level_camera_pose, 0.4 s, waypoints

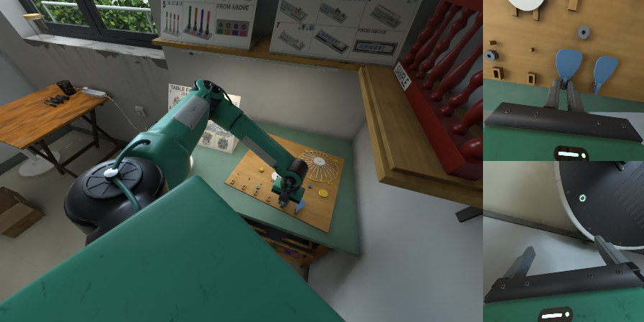R 118 1037 -390, -1 100 1, -8 -1 100, 110. L 174 656 346, 0 100 0, 87 0 -50, 14. Base. Head 46 49. Camera 1472, 0 75 66, 100 0 0
R529759153499600501492499600110 L543664337500600500587500450014 B500500500 E500500

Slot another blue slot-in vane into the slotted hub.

L543664337500600500587500450000 E499500
